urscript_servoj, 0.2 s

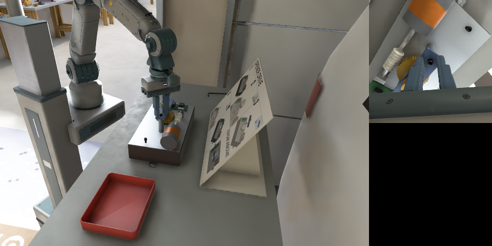R joints 111 22 9 91 -3 67 -163, -52 -500 137, -1 0 -100, -88 47 1, 19. Torso joints 431. Base. Camera -649 -911 573, 73 40 -55, 50 -86 5
servoj([1.9362, 0.3893, 0.1564, 1.5868, -0.0602, 1.1700, -2.8473])
rq_move(211)
set_torso([0.431])
set_base([0.000, 0.000, 0.0000])

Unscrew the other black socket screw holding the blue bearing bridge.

servoj([1.8718, 0.3896, 0.0706, 1.5818, -0.0268, 1.1741, -2.4569])
rq_move(201)
set_base([0.000, 0.000, 0.0004])
